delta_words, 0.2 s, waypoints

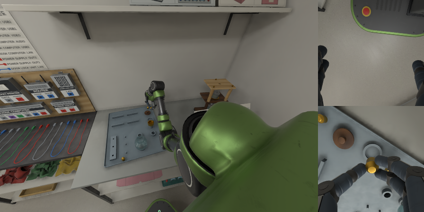R -66 584 662, 0 100 0, 80 0 -60, 11, tips 0 -15 145, 12 14 146, -12 12 146. L -183 874 -217, -9 99 8, 72 12 -68, 126, tips 0 75 145, 12 -74 147, -12 -74 147. Base. Head -47 41. Camera 1492, 0 65 76, 100 0 0

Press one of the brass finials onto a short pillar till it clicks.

R right 33 up 54 away 17 cw 6 close 11t500512495i500490496m500491496 L tipaway 0 B500500500
